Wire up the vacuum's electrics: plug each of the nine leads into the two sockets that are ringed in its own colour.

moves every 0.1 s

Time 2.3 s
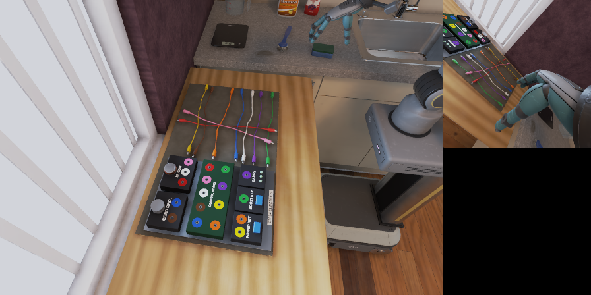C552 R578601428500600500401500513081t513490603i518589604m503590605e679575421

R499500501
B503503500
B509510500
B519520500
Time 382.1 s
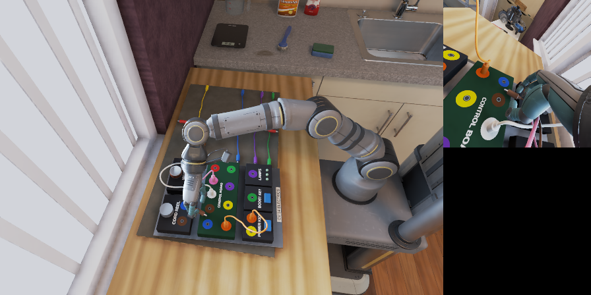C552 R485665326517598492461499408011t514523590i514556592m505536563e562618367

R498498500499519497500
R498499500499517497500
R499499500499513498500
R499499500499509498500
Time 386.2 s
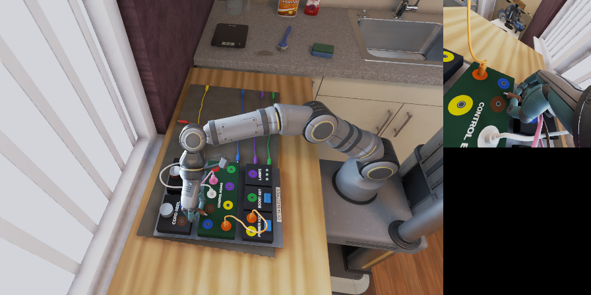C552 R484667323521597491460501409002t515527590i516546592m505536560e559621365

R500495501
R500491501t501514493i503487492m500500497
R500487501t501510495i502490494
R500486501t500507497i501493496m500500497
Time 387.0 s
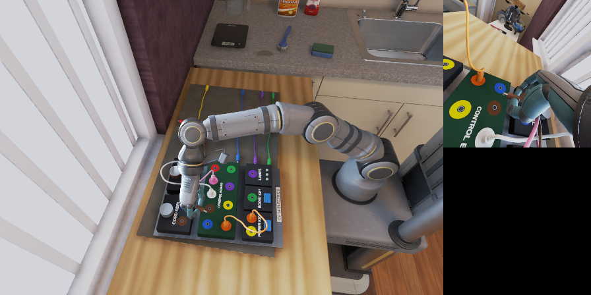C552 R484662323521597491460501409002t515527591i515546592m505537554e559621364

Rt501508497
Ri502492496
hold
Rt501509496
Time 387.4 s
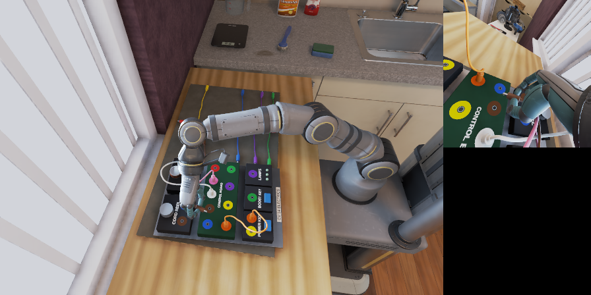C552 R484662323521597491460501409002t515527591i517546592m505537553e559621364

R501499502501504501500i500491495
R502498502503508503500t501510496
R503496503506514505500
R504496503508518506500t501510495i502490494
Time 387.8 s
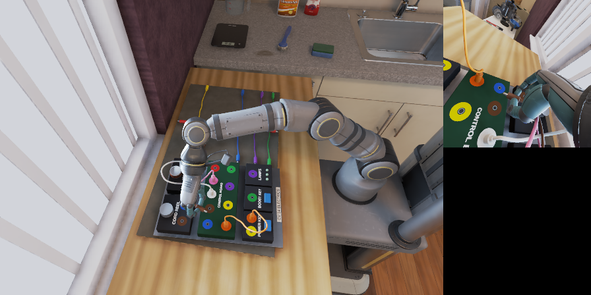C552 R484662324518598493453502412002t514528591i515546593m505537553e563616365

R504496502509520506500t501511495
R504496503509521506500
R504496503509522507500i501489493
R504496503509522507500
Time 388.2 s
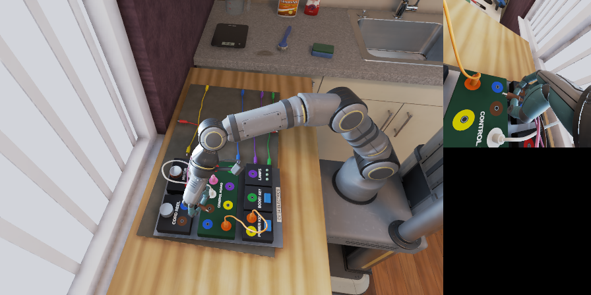C552 R485661325510599500433507426002t514528591i517546593m505537553e572607362

R504496502509522507500
R504496502509522507500
R504496502510522507500
R504496502510521507500
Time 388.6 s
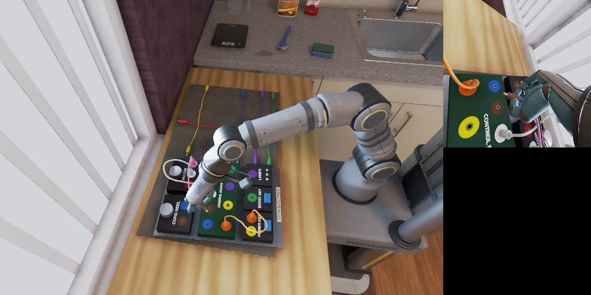C552 R486660325504600507418508443002t514528591i515546593m505537553e580601358

R504496502510521507500
R503496503509522506500
R503496503509522507500
R503497503509522507500t501512494
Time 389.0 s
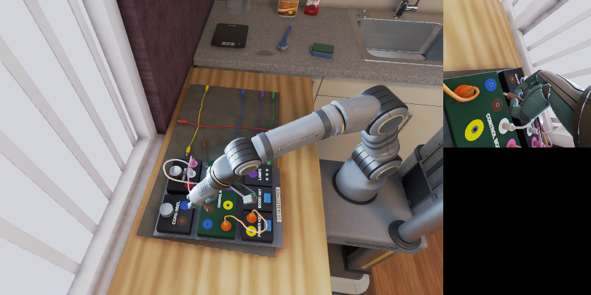C552 R487659327500598519405506468002t514528591i515546593m505537553e585599353

R503497502509522507500i503488493
R503498502510521506500t502513493i503487492
R503499502514517505500
R503500501518513504500
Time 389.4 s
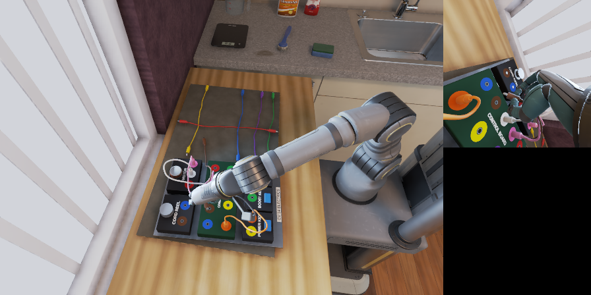C552 R488658327499595531400502491002t514528591i515546593m505537553e586600348

R502500501521509502500i503487491
R502500500523506501500
R502501500524505500500
R503503501525504500500
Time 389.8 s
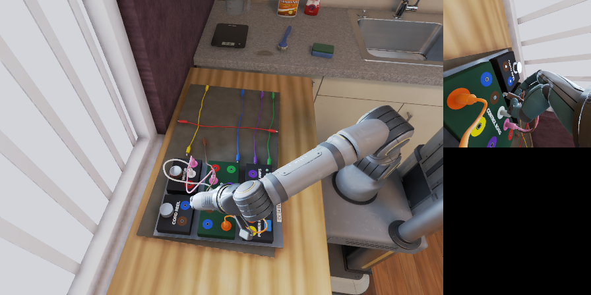C552 R489658328501585553400501501002t514528591i515546593m505537553e584603341

R503503501525504500500
R502503501524504500500
R502503501522504500500
R502503501519503500500
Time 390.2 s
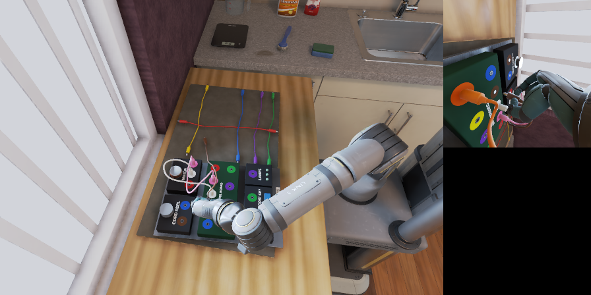C552 R490658329504567574400500506002t514528591i515546593m505537553e581609333

R502502501515502500500
R501501502511502500500
Rt500513493
hold
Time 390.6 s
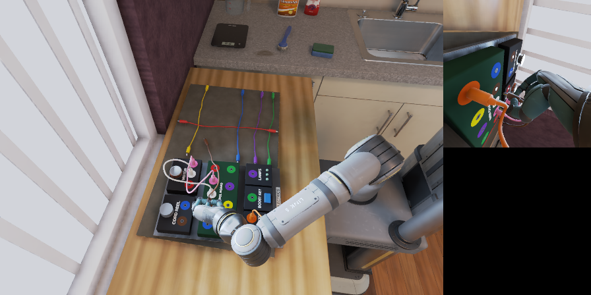C552 R491659329506556583400500508002t514528591i515546593m505537553e580612330

hold
hold
hold
hold
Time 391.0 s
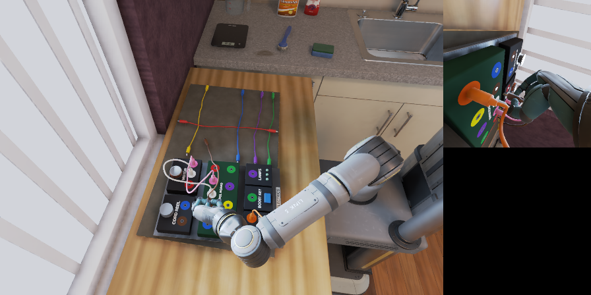C552 R491659329507555583400500508002t513528591i515546593m505537553e579613329

hold
R500503500497500500500t501511494i503488492
R499506499493500501500t500507497i502491495m500501499
R499508499490500502500i502492495
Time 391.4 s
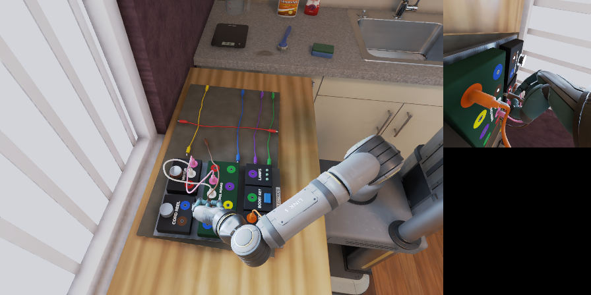C552 R491660329506559581400499508002t513528591i516546593m505538552e579612330

R499509499489500502500
R499508500492500501500
R499506500
R499504501
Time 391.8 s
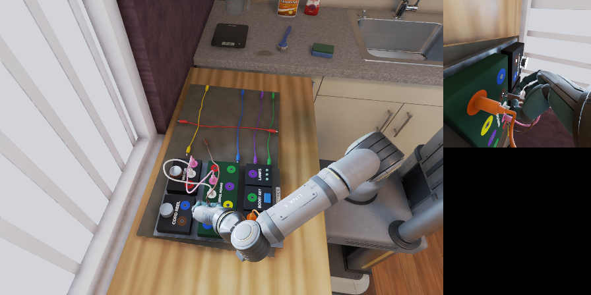C552 R490663328505565576400499508002t512527591i517546593m505538552e580611331

R500503501
hold
R501502501
Rt503508496m500500501
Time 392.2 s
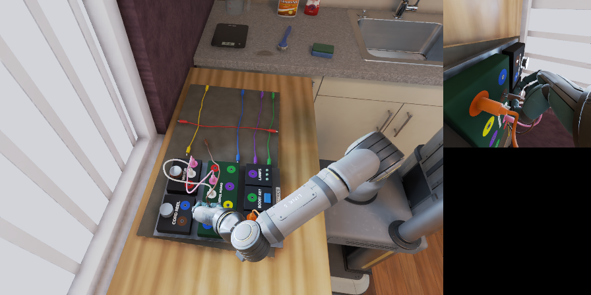C552 R490663328505565576400499508002t511528591i517546592m505538552e580611331

R500502501t503510495i500491494
Rt503511495i500490494
Rt504512494i501489493
Rt504513493i501488492
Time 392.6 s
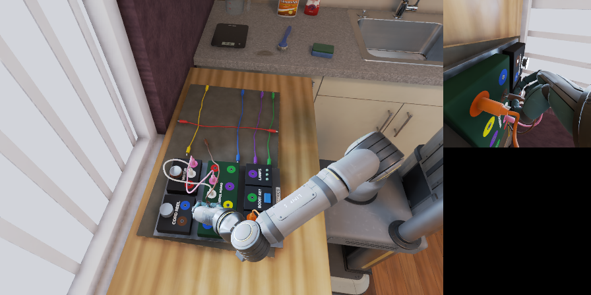C552 R490664328505565576400499508002t511528591i517546592m505538553e580611331

Rt504515492i501487491
R500501501i503486491
hold
Rt505515492
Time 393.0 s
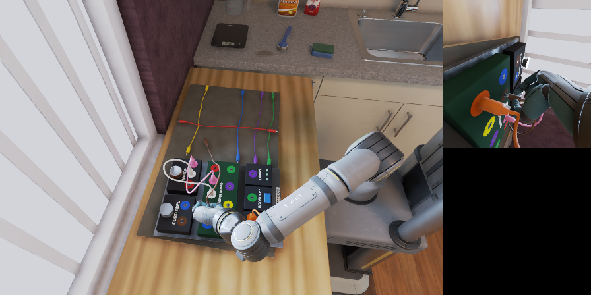C552 R490664328505565576400499508002t511528591i516546592m505538553e580611331

R500500501
R500499501
R500498501
R499496500501500500500
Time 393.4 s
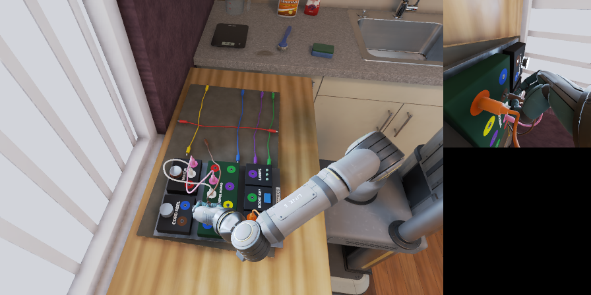C552 R490663328505565576400499508002t512528591i516546592m505538553e580611331

R499496501504500501500t504513494i502488493
R499498501507500501500t503509496i502492495m500500499
R499499502509500502500t502508496i501493496
R499500502508500501500
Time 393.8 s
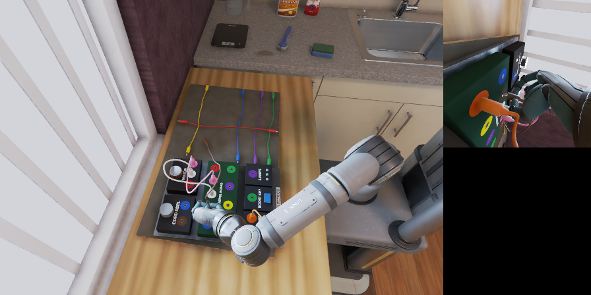C552 R490663328505560580400497508002t513527591i518546592m505538552e580612330

R500500502506500501500t502508496
hold
R500500501
hold
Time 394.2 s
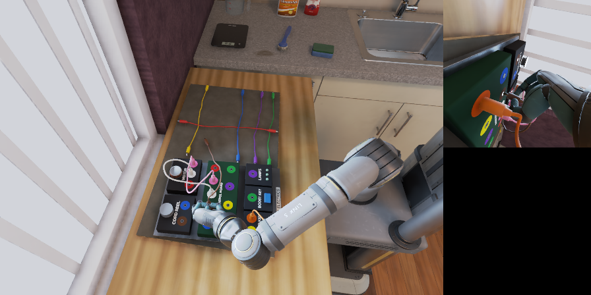C552 R490663329504556583400496508002t513527591i515546592m505538552e579613328

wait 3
R500499502
R500500503
hold
R500501503
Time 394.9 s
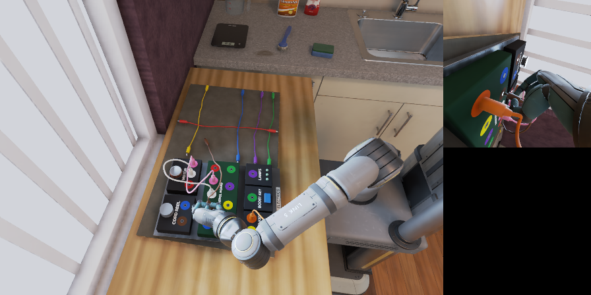C552 R490663329504556583400496508002t513527591i515546592m505538552e579613329

R500502502
hold
R500502501
R500503501
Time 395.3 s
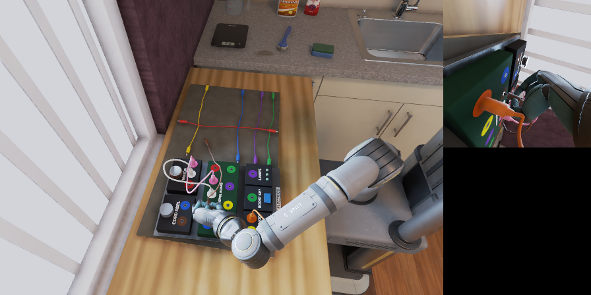C552 R490663329504556583400496508002t513527591i515546592m505538552e579613329

hold
R500502500t501509496i502491495m500500501
Rt502511495i502490494
R501502499t502512494i502489493
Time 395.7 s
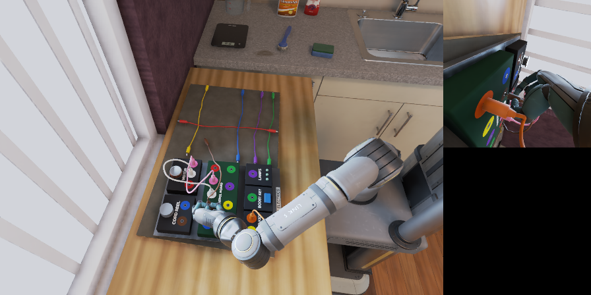C552 R490664329504556582400496508002t513527591i517546593m505538552e579613328

Rt502513493i501488492
Rt503514493i502487491
Rt503515493i503486491
R500501500
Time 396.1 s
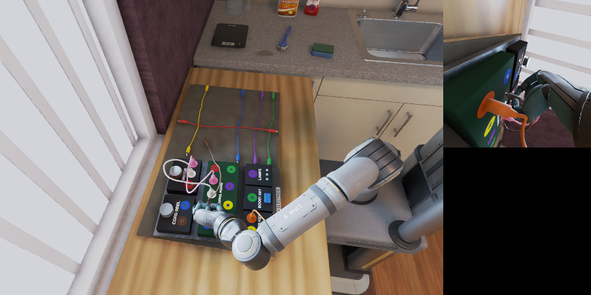C552 R490664329504556582400496508002t512528591i515546593m505538553e579613328

Ri503486490
hold
hold
hold
